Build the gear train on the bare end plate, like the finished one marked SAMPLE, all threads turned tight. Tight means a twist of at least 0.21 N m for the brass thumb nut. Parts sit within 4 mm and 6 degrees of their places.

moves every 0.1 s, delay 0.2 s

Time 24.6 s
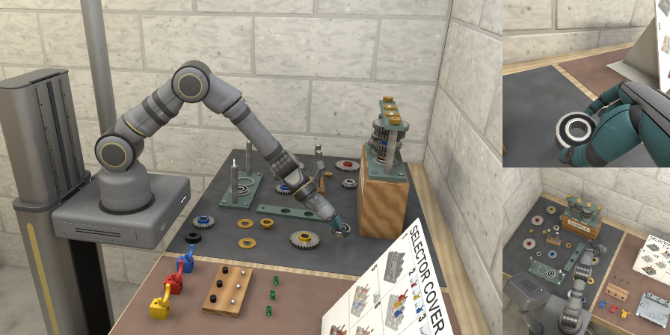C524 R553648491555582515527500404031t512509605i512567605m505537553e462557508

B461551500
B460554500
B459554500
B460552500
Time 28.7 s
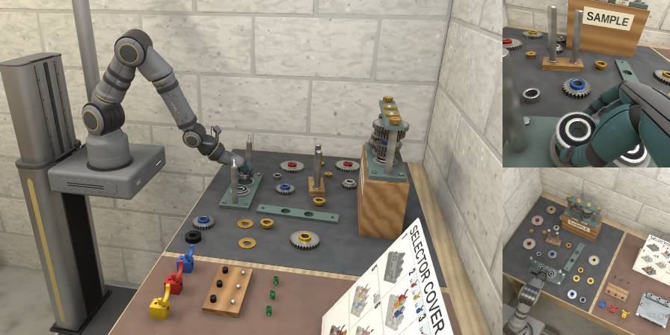C524 R493650573534582547581500442031t512509605i512567605m505537553e417546556

hold
R500501500
R501503500
R501505500
R501506500
R500507500
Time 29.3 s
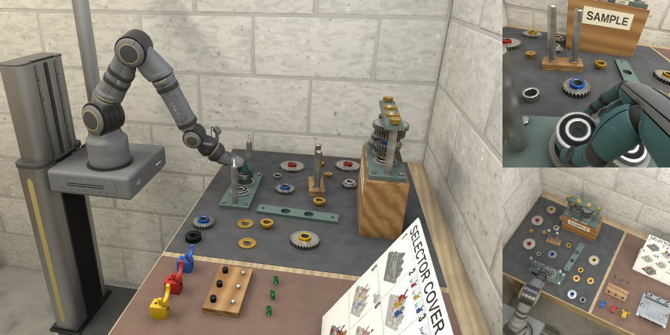C524 R493651573534582547581500442031t512509605i512567605m505537553e417546556

R500507499
R500507499
R500507499
R500506500
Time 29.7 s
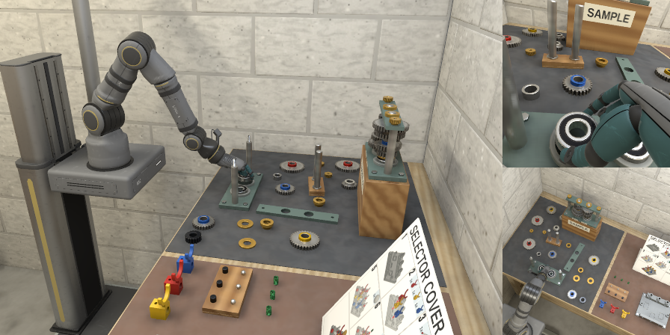C524 R493654573534582547581500442031t512509605i512567605m505537553e419548555

R500506500
R500505500
R500499499
hold
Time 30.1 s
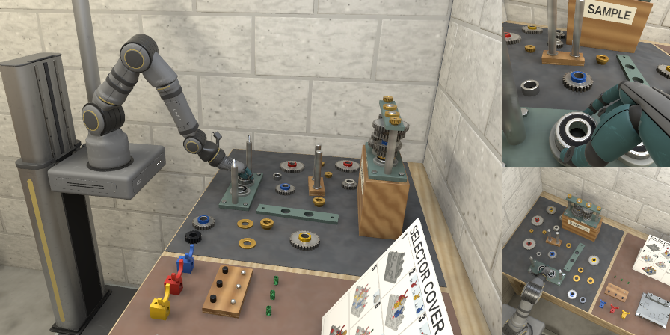C524 R493656573534582547581500442031t513509605i512567605m505537553e421549554

hold
R500499500
hold
hold
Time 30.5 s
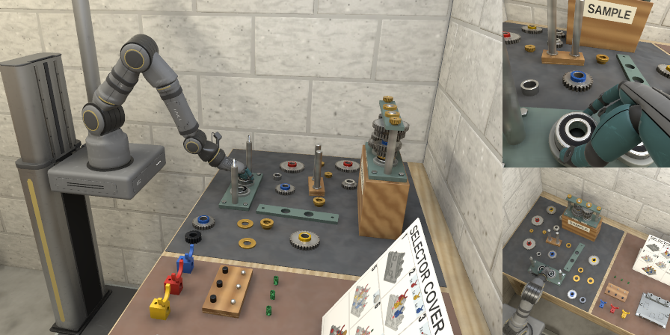C524 R493656573534582547581500442031t513509605i512567605m505537553e421549555

Rt502522496i503478495
Rt501509499i501491499
Rt500499500i500501500
Rt500499500
Rt500499500i500502500
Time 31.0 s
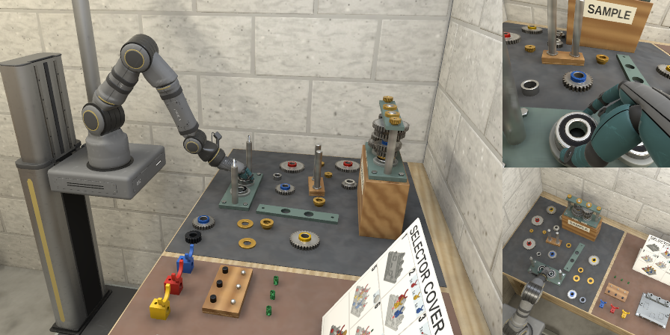C524 R493655573534582547581500442032t512508604i513568605m505537553e421549555

Rt500498500i500502500
Rt501496500i500504500
Rt500494500i500506500m500499504
Rt500496500m500500505
